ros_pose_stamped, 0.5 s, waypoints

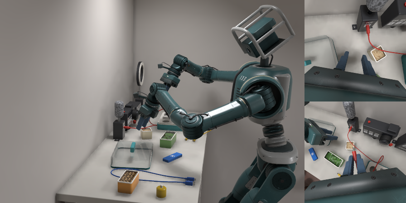R 518 -102 202, 43 33 -84, 60 -80 -1, 11. L 580 84 94, 39 -15 -91, -34 -94 1, 40. Base. Camera 226 1821 666, 17 -95 -25, -98 -18 2
right_pose: {position: {x: 0.5184, y: -0.1024, z: 0.2019}, orientation: {x: -0.912, y: -0.300, z: -0.263, w: 0.092}}
right_gripper: {position: 0.0106}
left_pose: {position: {x: 0.5797, y: 0.0839, z: 0.0945}, orientation: {x: 0.963, y: -0.168, z: 0.208, w: 0.043}}
left_gripper: {position: 0.0399}
base: {forward: 0.0000, left: 0.0000, turn_left: 0.000}

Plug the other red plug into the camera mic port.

right_pose: {position: {x: 0.5453, y: -0.1036, z: 0.1544}, orientation: {x: -0.957, y: -0.087, z: -0.275, w: 0.031}}
right_gripper: {position: 0.0004}
left_pose: {position: {x: 0.5800, y: 0.0564, z: 0.0947}, orientation: {x: 0.962, y: -0.168, z: 0.209, w: 0.043}}
base: {forward: 0.0002, left: 0.0000, turn_left: 0.000}
